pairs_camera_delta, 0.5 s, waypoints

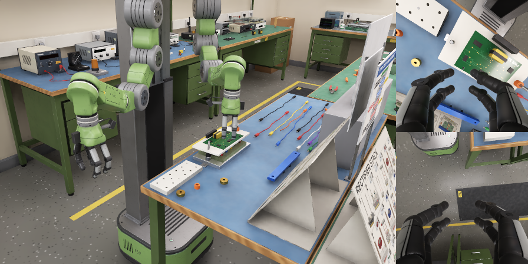R -321 110 1018, -3 90 43, 77 29 -57, 49, tips 18 -33 147, 18 33 147, -18 32 146, -18 -32 147. L 118 5 1269, -2 90 44, 10 -44 89, 29, tips 19 23 147, 18 -23 147, -18 -22 147, -18 22 146. Base. Camera 1472, 3 -90 -43

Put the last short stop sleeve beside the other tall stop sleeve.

R: position x=+0 y=+0 z=+0 grip=+1 thumb thumb_x=+0 thumb_y=+0 thumb_z=+0 index index_x=+0 index_y=+0 index_z=-1 middle middle_x=+0 middle_y=+0 middle_z=+0 ring ring_x=+0 ring_y=+0 ring_z=-1 | L: position x=-47 y=+48 z=-110 rotation rx=-1.6 ry=+27.0 rz=+13.4 grip=+1 index index_x=+0 index_y=+0 index_z=+0 middle middle_x=+0 middle_y=+0 middle_z=+0 ring ring_x=+0 ring_y=+0 ring_z=+0 | base forward=+0 left=+0 turn_left=+0.0
